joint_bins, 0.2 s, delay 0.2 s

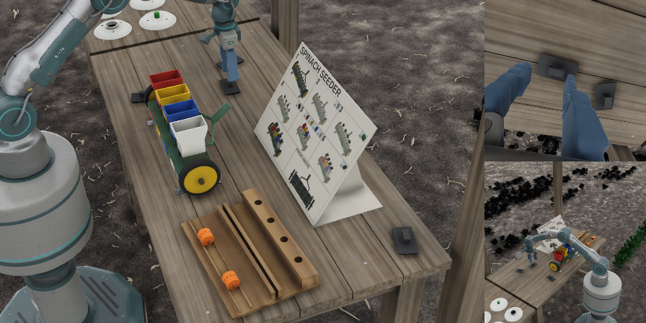R joints 7 48 68 0 63 18, 711 -82 62, 0 0 -100, 43 90 0, 56. Torso joints 115. Base. Camera -400 -1503 1196, 48 60 -64, 75 -66 -5

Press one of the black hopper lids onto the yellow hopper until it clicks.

128 131 131 128 121 128 125 128 128 128 128
